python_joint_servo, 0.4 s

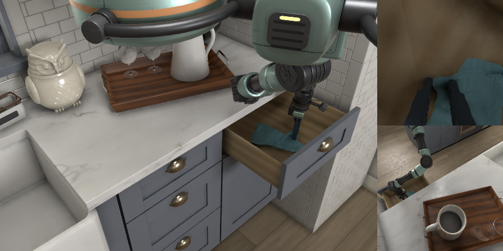R joints -55 52 103 85 -52 -76 -127, 455 11 741, -1 0 -100, -100 3 1, 23. Torso joints 643. Camera -714 -56 1695, 71 33 -63, 39 -92 -4
arm.servo_j([-0.958, 0.908, 1.802, 1.477, -0.915, -1.335, -2.222])
arm.gripper.move(0.023)
torso.move(0.643)

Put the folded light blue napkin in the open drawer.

arm.servo_j([-0.999, 0.902, 1.827, 1.522, -0.898, -1.342, -2.234])
arm.gripper.move(0.005)
